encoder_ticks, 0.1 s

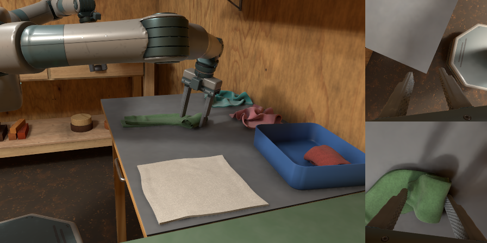R joints 100 44 -107 88 -70 77 16, 644 -262 823, -9 19 -98, 41 -89 -21, 74. L joints 106 53 -88 135 104 -79 13, 443 169 940, 9 -24 -97, -94 -34 0, 50. Torso joints 568. Base. Camera 76 -1135 1203, 48 80 -35, 86 -51 3
3187,2546,829,3053,1246,2919,2226,74,3254,2646,1045,3586,3226,1150,2200,50,568,0,0,2048

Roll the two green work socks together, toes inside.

3163,2561,862,3013,1315,2930,2166,83,3254,2646,1045,3586,3226,1150,2201,50,568,0,0,2048
